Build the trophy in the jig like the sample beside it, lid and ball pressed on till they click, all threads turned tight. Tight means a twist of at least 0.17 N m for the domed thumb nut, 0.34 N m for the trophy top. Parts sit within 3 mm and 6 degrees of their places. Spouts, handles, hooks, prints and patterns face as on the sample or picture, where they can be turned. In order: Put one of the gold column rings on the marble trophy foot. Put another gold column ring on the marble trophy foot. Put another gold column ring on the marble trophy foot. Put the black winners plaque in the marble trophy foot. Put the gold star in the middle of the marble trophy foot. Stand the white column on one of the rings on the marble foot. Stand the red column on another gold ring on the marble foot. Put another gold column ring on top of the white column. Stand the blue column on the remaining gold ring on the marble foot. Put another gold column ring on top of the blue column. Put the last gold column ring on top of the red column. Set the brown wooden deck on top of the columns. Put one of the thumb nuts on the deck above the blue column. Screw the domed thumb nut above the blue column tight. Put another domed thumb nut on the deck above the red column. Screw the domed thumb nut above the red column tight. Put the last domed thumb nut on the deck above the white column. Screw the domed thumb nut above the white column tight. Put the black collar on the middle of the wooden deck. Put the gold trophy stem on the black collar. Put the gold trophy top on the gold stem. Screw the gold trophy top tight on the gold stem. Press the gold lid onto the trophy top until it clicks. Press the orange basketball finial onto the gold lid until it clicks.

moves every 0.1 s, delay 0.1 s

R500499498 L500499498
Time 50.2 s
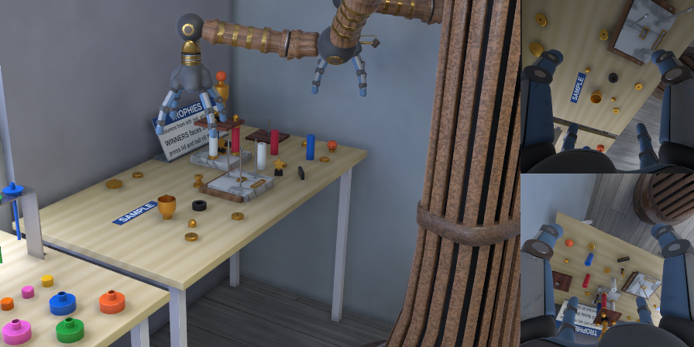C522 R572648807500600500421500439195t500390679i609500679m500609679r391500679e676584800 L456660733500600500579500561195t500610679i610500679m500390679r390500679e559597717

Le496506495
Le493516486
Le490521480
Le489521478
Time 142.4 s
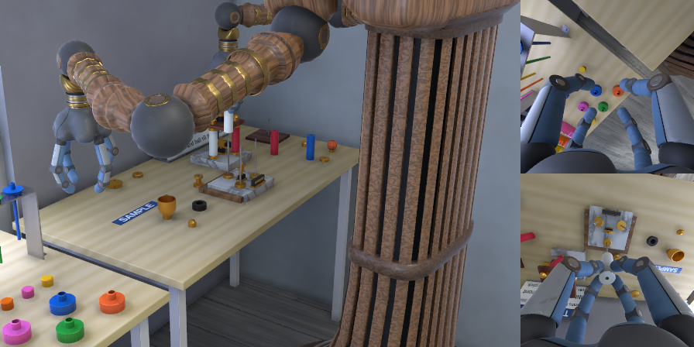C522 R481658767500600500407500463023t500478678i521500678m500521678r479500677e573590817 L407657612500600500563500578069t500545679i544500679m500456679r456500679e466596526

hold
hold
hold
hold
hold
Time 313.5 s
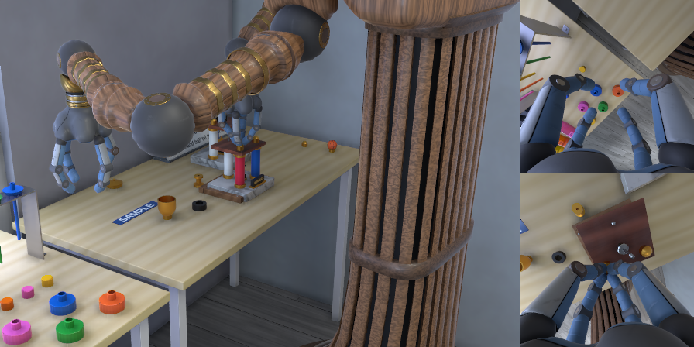C522 R491677747501599516600498502007t500487679i513500679m500513679r487500679e548556807 L407657612500600500563500578069t500545679i544500679m500456679r456500679e466595526

R501499500500454493500
R501499500500459494500
R502500501499468495500e497493497
R502506500499482497500
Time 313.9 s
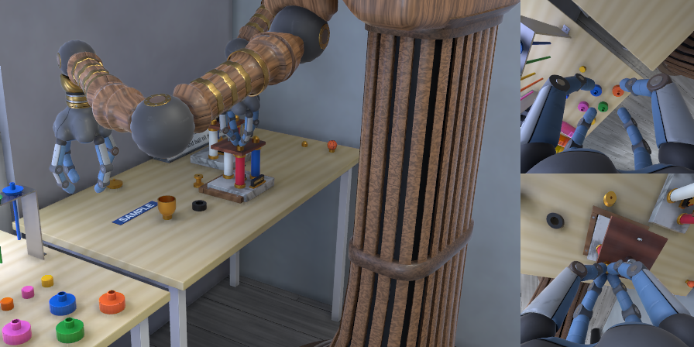C522 R491677747501599516578489562007t500487679i513500679m500513679r487500679e546552805 L407657612500600500563500578069t500545679i544500679m500456679r456500679e466596526

R502508500500499500500
R502505500500518503500
R502504500500533505500
R501504500500543507500e503515504
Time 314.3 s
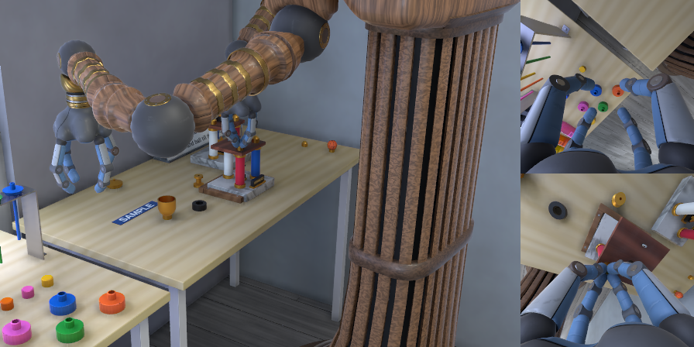C522 R491678747501599516583490555007t500486679i514499679m501513679r487500679e546555805 L407657612500600500563500578069t500545679i544500679m500456679r456500679e466595526

R502504501500547508500e504515504
R502504500500548508500i499502501m497499500e505518505
R501504500500549508500t500502499i498503500m496500500e504518505
R501504500500549508500m494500500r500500499e504519504
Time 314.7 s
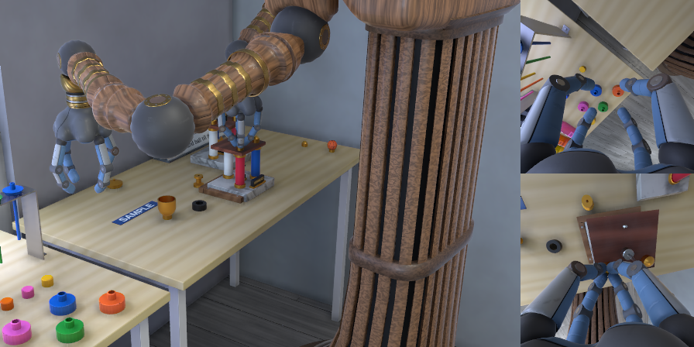C522 R491678747501599516600501490008t500486679i514498679m503513679r487500679e549560807 L407657612500600500563500578069t500545679i544500679m500456679r456500679e466596526

R502504500500549508500t500503499e505520504
R502504500501549508500i498505499m494498499e504519504
R502504499501548508500e503520503
R502504499500548508500i498506500r501499500e506522504
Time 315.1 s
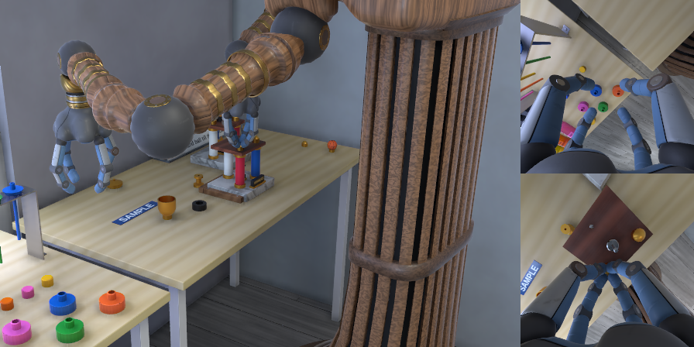C522 R491678747501599516567511427007t500487679i513499679m502514679r486501679e551567809 L407657612500600500563500578069t500545679i544500679m500456679r456500679e466595526

R502505499500549508500m494498500r501498500e507522504 Le498503502
R502505500500549508500t500503498i497506499e506522503
R502505499500549508500m495498500r502498500e506522503
R502506500500550508500i497506498e506524502
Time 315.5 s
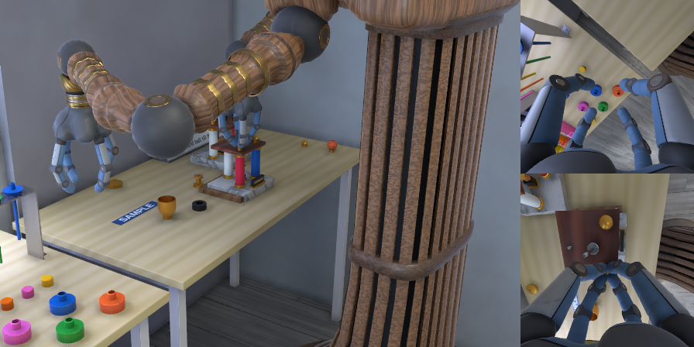C522 R491678747501599516501516401006t500486679i513499680m501512679r486501679e554574811 L407657612500600500563500578069t500545679i544500679m500456679r456500679e466596526

R501506500500550508500i497505498r503498499e507525502
R502506500500551508500t500504498e507526501
R502506500501551508500
R502507500501551508500i496503498m495500500r503497498
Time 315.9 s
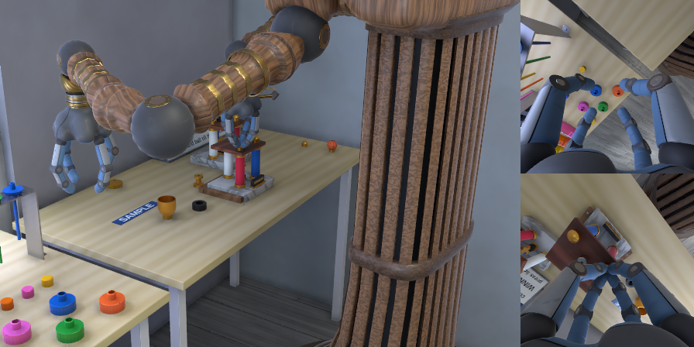C522 R491678747501599516432512427006t500486679i513502679m500512679r486501680e557584812 L407657612500600500563500578069t500545679i544500679m500456679r456500679e466596526

R502507500500551508500t500504498r504496498e508529499
R502507500500551509500m497500499e509528499
R502507500500551509500i497502499r505495498e509530497
R502507500500551508500t500504499i498502499e509532496
